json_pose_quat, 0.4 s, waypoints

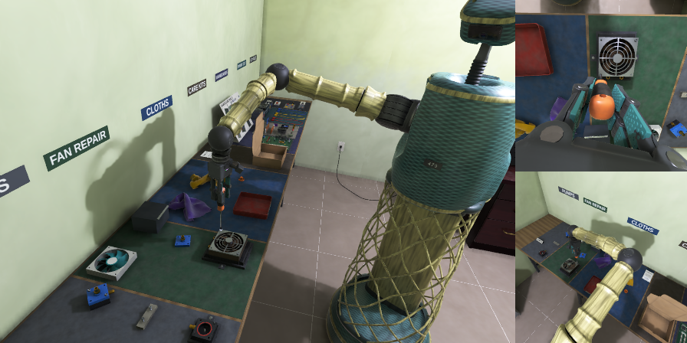R 737 -556 234, 0 0 -100, 97 22 0, 31. Base. Camera 1353 160 858, -66 -58 -48, -68 73 6
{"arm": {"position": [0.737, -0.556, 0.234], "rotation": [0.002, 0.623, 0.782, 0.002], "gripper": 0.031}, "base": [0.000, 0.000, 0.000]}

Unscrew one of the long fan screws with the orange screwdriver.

{"arm": {"position": [0.738, -0.555, 0.230], "rotation": [0.005, 0.246, 0.969, 0.002], "gripper": 0.000}}
